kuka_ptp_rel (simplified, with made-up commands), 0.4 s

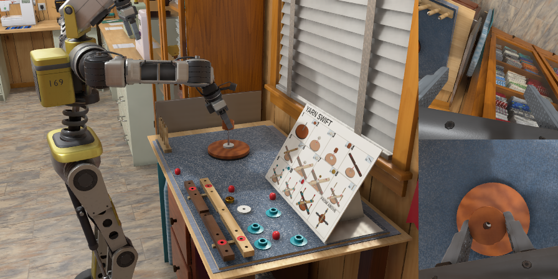R joints 87 23 -108 88 -118 67 86, 549 -101 133, 41 -9 -91, -21 -98 0, 44. L joints 144 80 -102 121 -70 109 -136, 324 340 437, 26 0 -97, 0 100 0, 110. Torso joints 472. Base. Camera -227 -1614 778, 38 84 -39, 90 -43 -2

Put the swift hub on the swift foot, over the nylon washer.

R: PTP_REL {A1 -1.16, A2 -0.43, A3 -0.38, A4 -1.05, A5 -0.89, A6 -0.92, A7 0.16}
R: GRIP(34.4)
